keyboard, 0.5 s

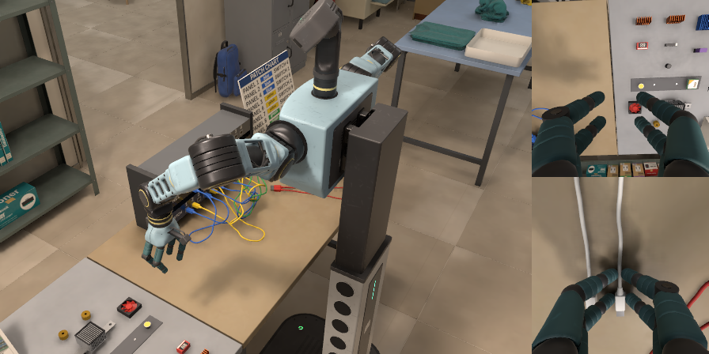R 253 1203 1710, 0 100 0, 38 0 -92, 3, tips 18 -10 131, 19 9 131, -19 14 131, -19 -15 131. L -258 989 992, 0 100 0, -58 0 -81, 38, tips 18 27 131, 19 -27 131, -19 -27 131, -19 27 131. Base. Camera 1219, 0 59 81, 100 0 0

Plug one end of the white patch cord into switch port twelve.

R> x3 thumb 0 15 -8 index 0 -20 -12 middle 0 -18 -9 ring 0 21 -10
